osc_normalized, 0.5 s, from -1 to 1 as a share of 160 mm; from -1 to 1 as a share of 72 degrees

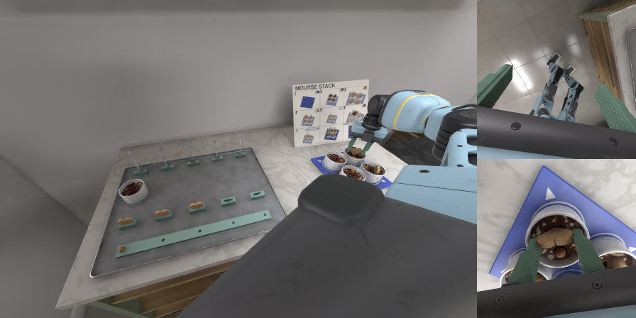R 264 -815 71, 0 -1 -100, -92 -38 0, 44. L 303 332 335, -1 0 -100, 49 -87 -1, 110. Base. Head -39 42. Camera 149 -53 536, 57 -47 -67, -64 -77 0

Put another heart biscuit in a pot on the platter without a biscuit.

[0.000, 0.000, -0.048, 0.000, 0.000, 0.000, 0.24, 0.000, 0.000, 0.000, 0.000, 0.000, 0.000, -1.00, 0.000, 0.000, 0.000, 0.000, 0.000]
